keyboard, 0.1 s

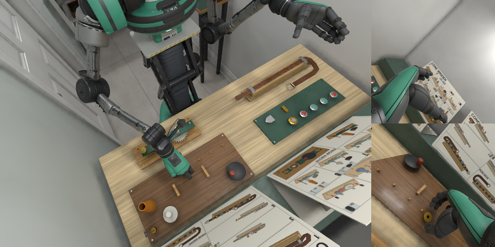R -78 733 141, -1 100 0, 65 1 -76, 41, tips 15 18 124, 24 75 125, 6 75 125, -10 40 66, -22 39 60. L 334 379 430, -10 5 -99, -99 2 10, 96, tips 15 12 123, 21 -106 124, 4 -106 125, -13 -107 122, -28 -104 102. Base. Camera 770, -9 91 41, 100 9 0

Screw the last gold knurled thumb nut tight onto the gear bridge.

R> f6 x1 thumb 0 1 0 middle 0 -2 0
